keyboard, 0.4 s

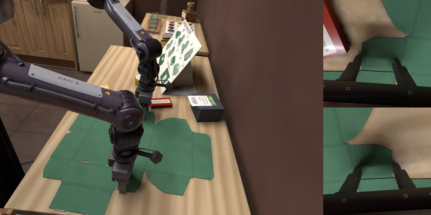R -48 594 404, 0 100 4, -12 4 -99, 61. L -8 594 742, 0 100 -4, -11 -4 -99, 61. Base. Camera 608, 6 60 80, 99 -11 0

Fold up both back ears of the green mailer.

R> d1 r8 w8 x1 L> d2 r8 w6 x1
